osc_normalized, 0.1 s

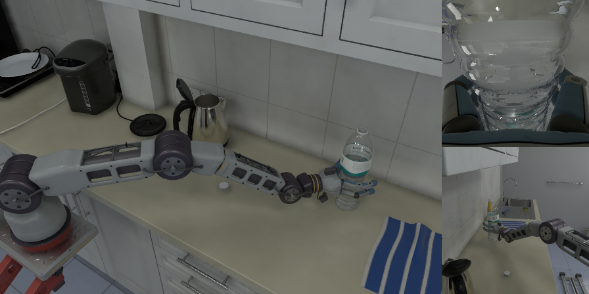R 941 -755 119, 71 -70 -1, 70 71 1, 90, tips 19 -53 147, 18 54 147, -18 53 147, -18 -54 146. Camera -63 -924 983, 64 46 -62, 56 -83 -4

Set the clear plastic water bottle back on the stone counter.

[-0.032, 0.032, 0.001, 0.000, 0.000, 0.000, -0.65, 0.000, -0.020, 0.000, 0.000, 0.022, 0.000, 0.000, 0.022, 0.000, 0.000, -0.022, 0.000]
